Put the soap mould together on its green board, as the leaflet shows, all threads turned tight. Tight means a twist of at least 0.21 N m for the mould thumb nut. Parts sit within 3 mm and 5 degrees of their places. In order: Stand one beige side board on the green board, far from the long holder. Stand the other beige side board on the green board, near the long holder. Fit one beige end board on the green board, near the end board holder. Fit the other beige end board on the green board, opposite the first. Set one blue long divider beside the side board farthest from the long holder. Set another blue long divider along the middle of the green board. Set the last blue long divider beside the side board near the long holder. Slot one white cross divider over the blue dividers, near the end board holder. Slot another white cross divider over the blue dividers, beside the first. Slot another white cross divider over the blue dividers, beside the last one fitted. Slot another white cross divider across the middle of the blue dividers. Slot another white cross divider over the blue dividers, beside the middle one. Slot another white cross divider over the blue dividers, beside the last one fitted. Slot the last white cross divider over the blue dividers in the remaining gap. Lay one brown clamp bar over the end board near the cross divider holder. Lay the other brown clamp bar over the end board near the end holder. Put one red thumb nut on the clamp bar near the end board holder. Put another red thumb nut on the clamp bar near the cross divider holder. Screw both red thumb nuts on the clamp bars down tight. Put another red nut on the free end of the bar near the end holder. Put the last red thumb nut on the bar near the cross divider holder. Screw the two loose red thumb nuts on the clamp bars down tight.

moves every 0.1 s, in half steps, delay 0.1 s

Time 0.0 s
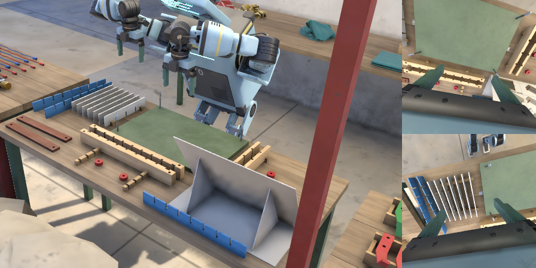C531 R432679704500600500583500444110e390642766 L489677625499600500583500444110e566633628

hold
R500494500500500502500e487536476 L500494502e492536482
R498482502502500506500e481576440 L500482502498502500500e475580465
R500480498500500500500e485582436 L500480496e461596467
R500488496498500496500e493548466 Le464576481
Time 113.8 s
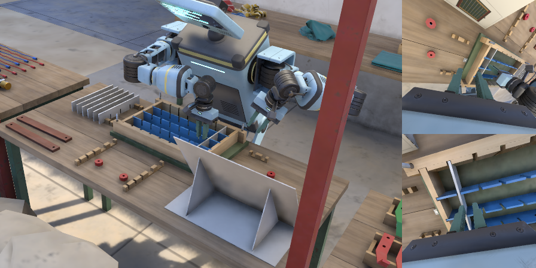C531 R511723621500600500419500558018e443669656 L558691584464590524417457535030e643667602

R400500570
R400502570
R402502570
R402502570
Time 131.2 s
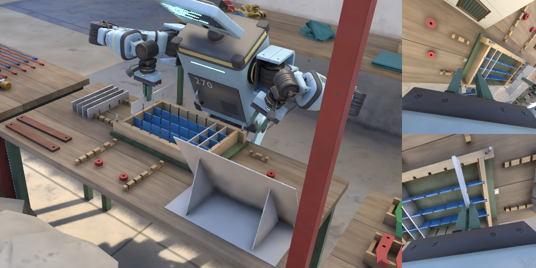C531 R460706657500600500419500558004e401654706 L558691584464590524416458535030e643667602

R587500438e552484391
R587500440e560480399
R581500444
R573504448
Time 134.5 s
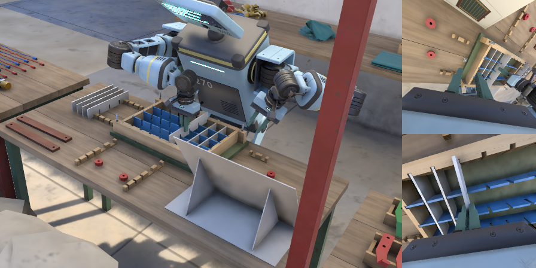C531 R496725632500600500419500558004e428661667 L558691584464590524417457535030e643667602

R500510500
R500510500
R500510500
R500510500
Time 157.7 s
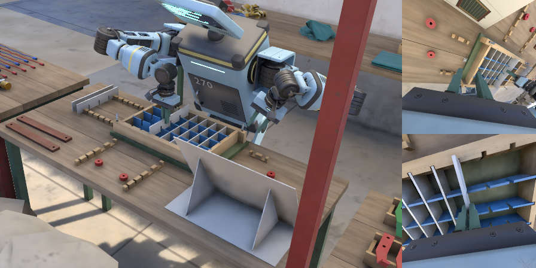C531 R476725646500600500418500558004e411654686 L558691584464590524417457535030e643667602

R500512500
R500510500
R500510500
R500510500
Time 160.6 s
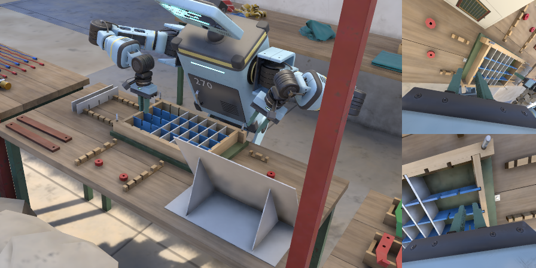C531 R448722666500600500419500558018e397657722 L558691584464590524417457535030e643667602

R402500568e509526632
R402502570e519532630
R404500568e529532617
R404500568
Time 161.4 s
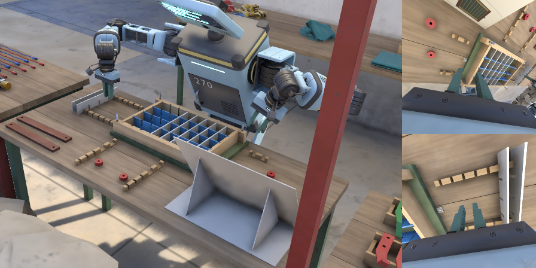C531 R405722696500600500419500558018e407669773 L558691584464590524417457535030e643667602

R425504550
R443508537
R465514523
R482518512
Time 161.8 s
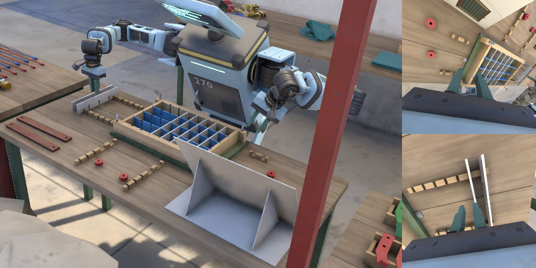C531 R388724709500600500419500558018e412672781 L558691584464590524417457535030e643667602

hold
hold
hold
hold
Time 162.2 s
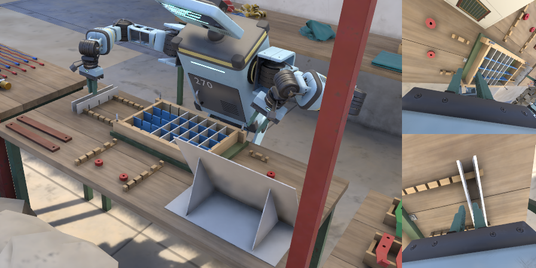C531 R387726710500600500419500558018e412672782 L558691584464590524417457535030e643667602

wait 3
R500514500
R500530500e502506500
R500538500e502508500
R500538500e502506502
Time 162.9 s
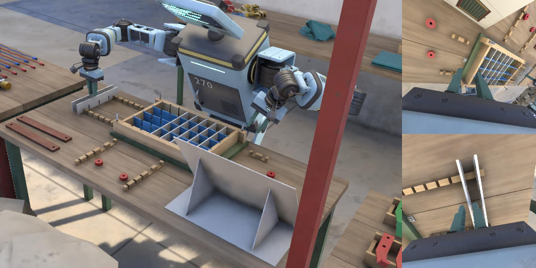C531 R387729710500600501419500558018e412673782 L558691584464590524417457535030e643667602

R500534500
R500526500
R500514502
hold
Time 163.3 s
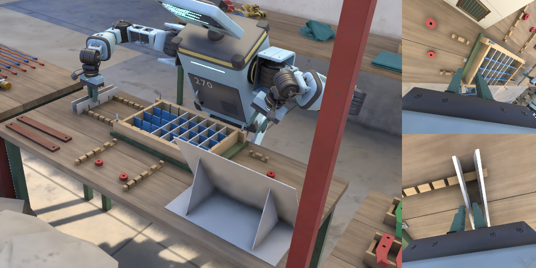C531 R387736710500600501419500558018e412673781 L558691584464590524417457535030e643667602

hold
R500500500500500500482
hold
hold
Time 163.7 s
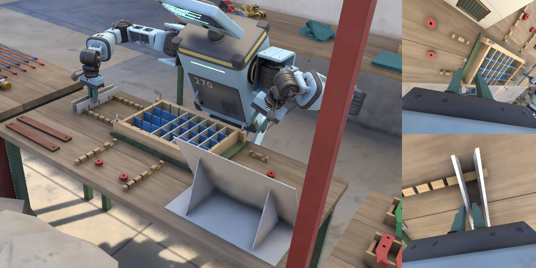C531 R387737710500600500419500558008e412673781 L558691584464590524417457535030e643667602

hold
R500496500
R500478500
R500458498
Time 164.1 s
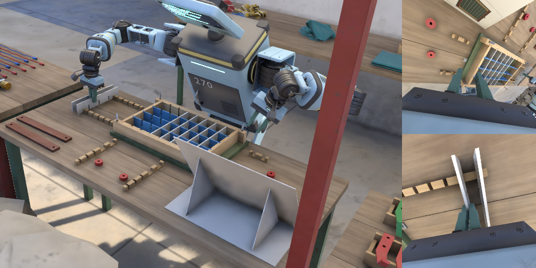C531 R387736710500600501419499558004e412673781 L558691584464590524417457535030e643667602

R502444498
R504436498
R508436496
R514438490
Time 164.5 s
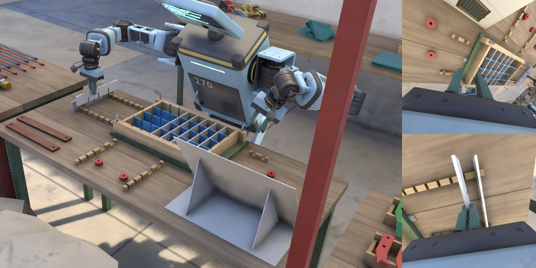C531 R387725709500600500419500558004e413673782 L558691584464590524417457535030e643667602

R522442483
R531448477
R543456469
R555466461
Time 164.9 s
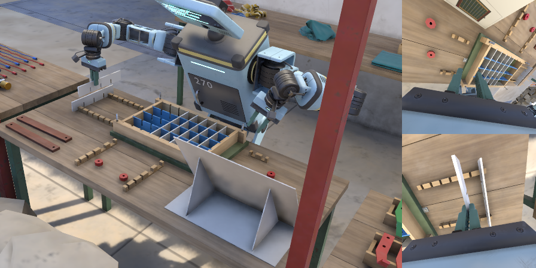C531 R392712706500600500419499558004e411671779 L558691584464590524417457535030e643667602

R571478450
R583488442
R587496438
R589500436e472464429
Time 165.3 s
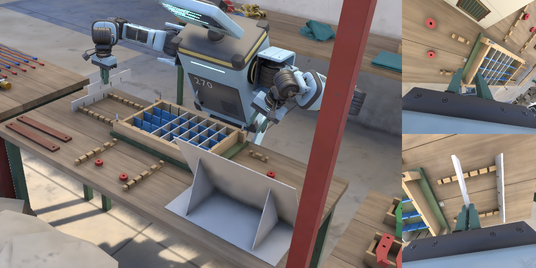C531 R407706695499600500419499558004e405667770 L558691584464590524417458535030e643667602

R589500436e472460421
R589500438e476458415
R589502438
R589498436
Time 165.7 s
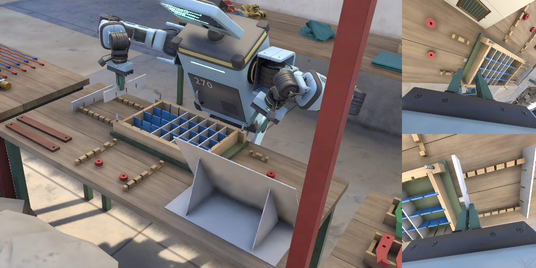C531 R426707681499600500419499558004e399658753 L558691584464590524416458535030e643667602

R589500436
R587502438e505464384
R579502442e514464394
R569506450
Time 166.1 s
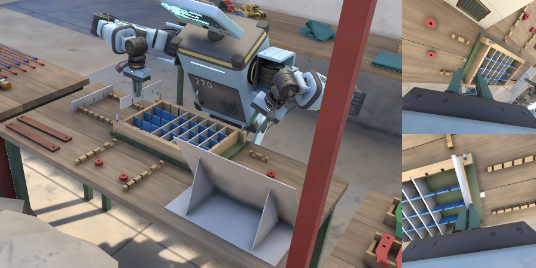C531 R446707668499600500419499558004e398650727 L558691584464590524416458535030e643667602

R555510461
R541512469
R533516475
R529520477
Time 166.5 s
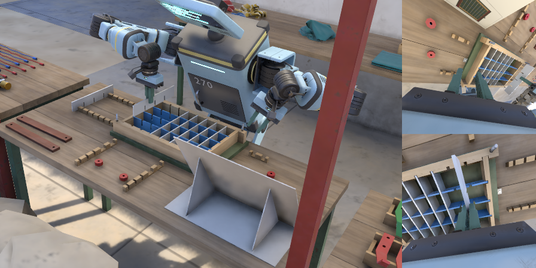C531 R459709658500600500419500558004e402647710 L558691584464590524417458535030e643667602

R526528481
R520532486
R514532492
R506530496
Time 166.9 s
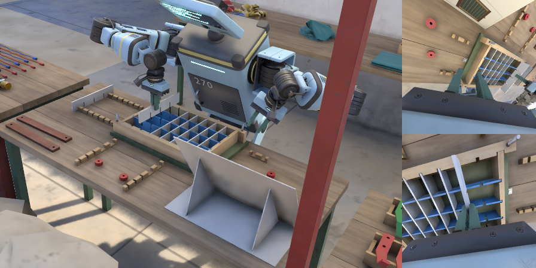C531 R464714654500600500419500558004e405649701 L558691584464590524417458535030e643667602

R502518500
hold
hold
hold
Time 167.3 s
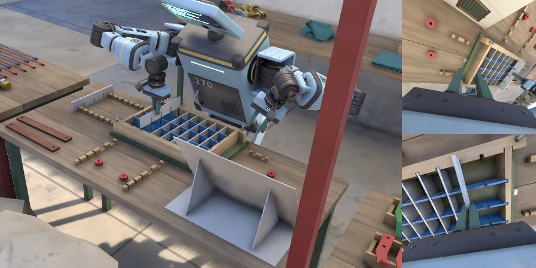C531 R465718654500600500419500558004e405651699 L558691584464590524417457535030e643667602

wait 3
R500502498
R500504498
R500508500e502498498
R500510500
R500510500
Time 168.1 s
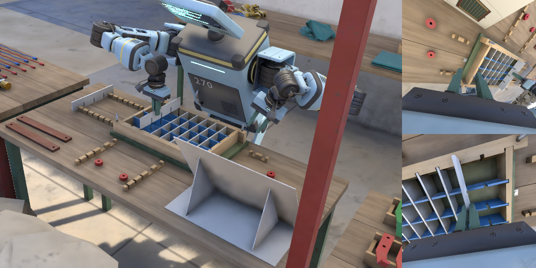C531 R465720654500600500419500558004e405651699 L558691584464590524417457535030e643667602

R500512502
R500512502
R500510500
R500510500
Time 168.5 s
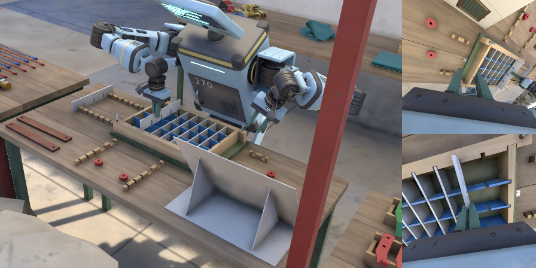C531 R465722654500600500418500558004e405652699 L558691584464590524417457535030e643667602

R500512500
R500512500
R500510500
R500510500
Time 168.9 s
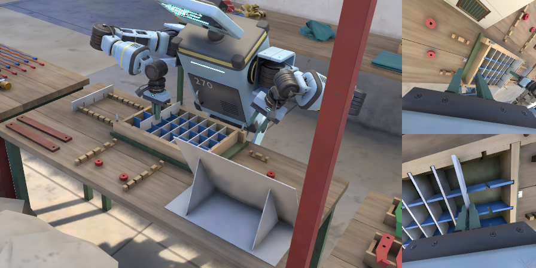C531 R465725654500600500418500558004e405654698 L558691584464590524417457535030e643667602

R500512500
R500512500
R500510500
R500510500
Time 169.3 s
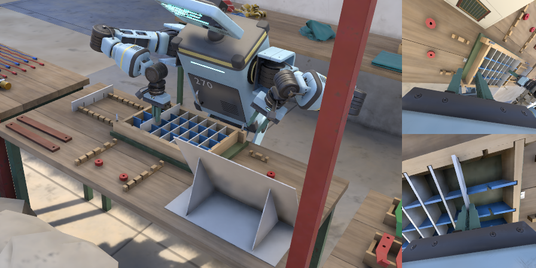C531 R465727654500600500419500558004e405655698 L558691584464590524417457535030e643667602

R500510500
R500510500
R500510500
R500512500
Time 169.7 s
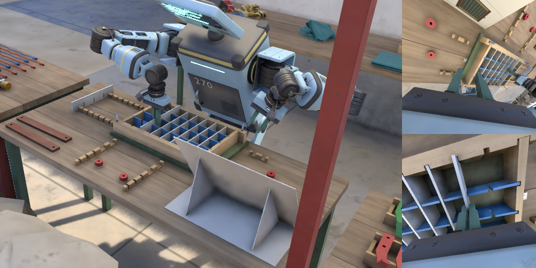C531 R465729654500600500419500558004e404657697 L558691584464590524417457535030e643667602

R500512500
R500510500
R500510500
R500510500
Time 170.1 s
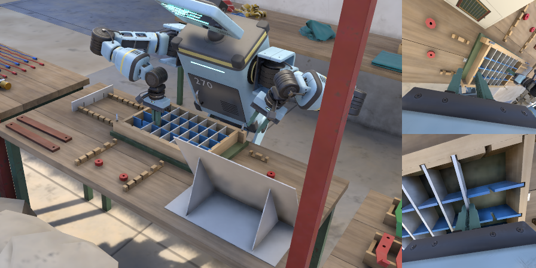C531 R465732654500600500419500558004e404658697 L558691584464590524417457535030e643667602

hold
hold
R500500500
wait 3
R500500500500500500517
hold
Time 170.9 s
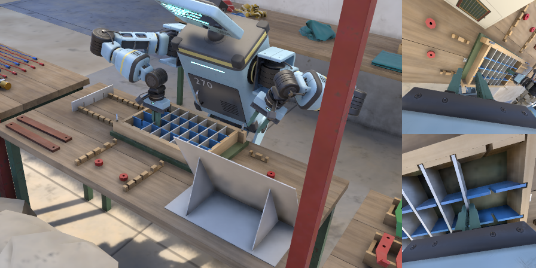C531 R465733654500600500419500558004e404659696 L558691584464590524417457535030e643667602

hold
hold
R500496500
R500480500
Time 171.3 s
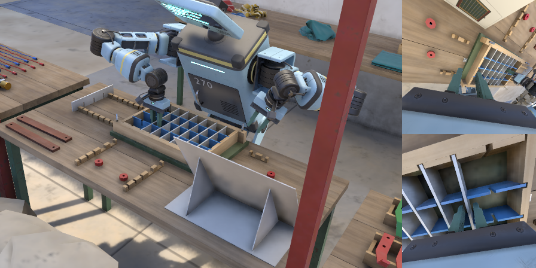C531 R465733654500600500419500558021e404659696 L558691584464590524417457535030e643667602

R496462502500500500508
R480452514
R459454529
R433472548
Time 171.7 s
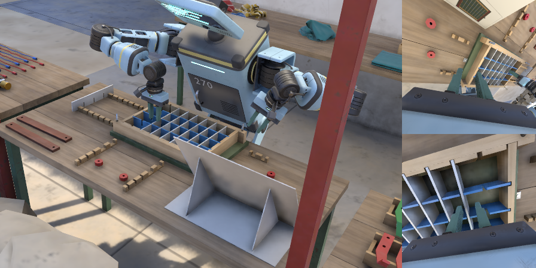C531 R461723657500600500419500558029e402655704 L558691584464590524417457535030e643667602

R413492562e469504625
R406500568
R406500568
R406500568
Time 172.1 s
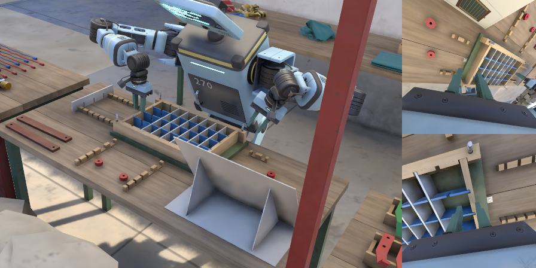C531 R443722669500600500419500558029e397656726 L558691584464590524417457535030e643667602

R403500566
R403500566
R403500566
R403500566
